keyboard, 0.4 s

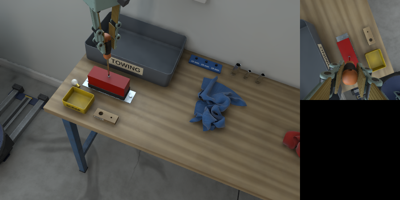R -75 569 620, 0 100 0, -78 0 -63, 31. Camera 825, 10 81 57, 99 -12 0

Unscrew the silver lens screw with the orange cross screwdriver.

> d1 s1 q19 x9
